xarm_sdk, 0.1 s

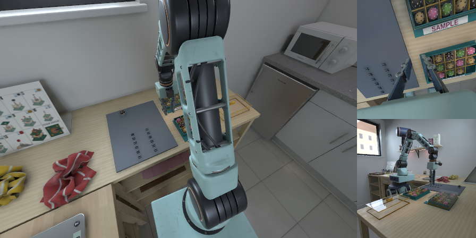R 511 -32 94, 0 -2 -100, 10 -100 2, 34. Base. Camera -7 107 626, 62 -23 -75, -35 -93 0
arm.set_servo_cartesian([511.1, -31.8, 93.6, 178.9, 0.2, 5.6])
arm.set_gripper_position(207)
base.move(0.0, 0.0, 0.0)

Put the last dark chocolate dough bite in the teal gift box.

arm.set_servo_cartesian([542.8, 23.5, 92.6, 179.2, -0.2, 5.7])
